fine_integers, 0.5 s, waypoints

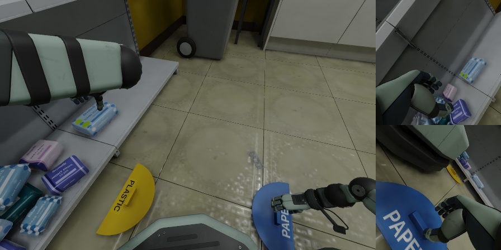R 265 -395 90, -1 0 -100, 25 97 0, 44, tips 13 11 104, 17 68 105, 3 68 105, -10 69 102. L 518 229 480, 13 22 -97, -55 -80 -25, 44, tips 13 -11 104, 17 -67 105, 4 -68 106, -11 -68 102. Base. Head -6 48. Camera 130 -10 783, 66 -7 -74, -10 -99 0
26486,-39492,9014,-3985,-31081,-18,4397,1256,1111,10425,1738,6780,10517,325,6757,10527,-1007,6859,10213,51787,22935,47987,-27628,8558,-894,4399,1267,-1098,10415,1747,-6712,10536,352,-6803,10564,-1074,-6755,10213,0,0,0,-1030,8365

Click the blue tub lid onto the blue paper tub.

26639,-39414,6737,-4001,-31107,-22,3561,1256,1611,10425,1738,6280,10517,325,6257,10527,-1007,6359,10213,51777,22940,48001,-27628,8556,-898,4391,1270,-1116,10416,1744,-6728,10537,355,-6806,10560,-1072,-6771,10215,1,2,2,-1049,8365
